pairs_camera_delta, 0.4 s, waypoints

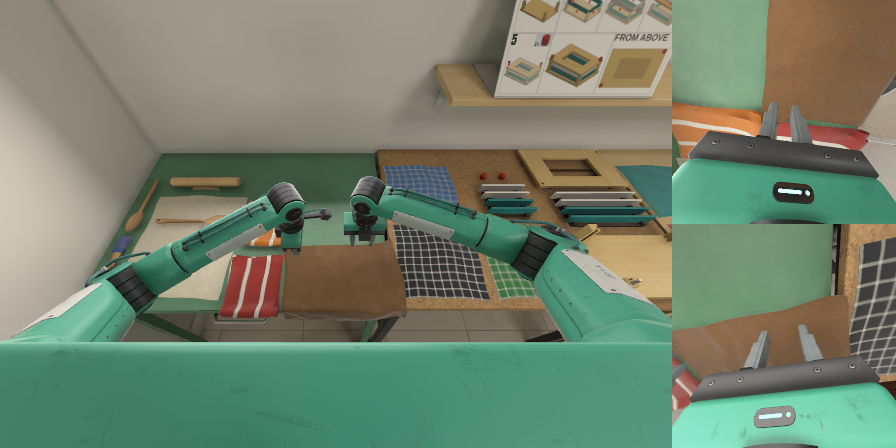R 77 54 775, 1 57 82, 100 0 -1, 43. L -115 70 766, 0 57 82, 0 82 -57, 20. Base. Head 0 55. Camera 1506, 0 -57 -82

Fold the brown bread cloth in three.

R: position x=-7 y=+23 z=+38 rotation rx=+0.4 ry=-0.4 rz=+0.3 | L: position x=+0 y=+0 z=+0 | base forward=+0 left=+0 turn_left=+0.0
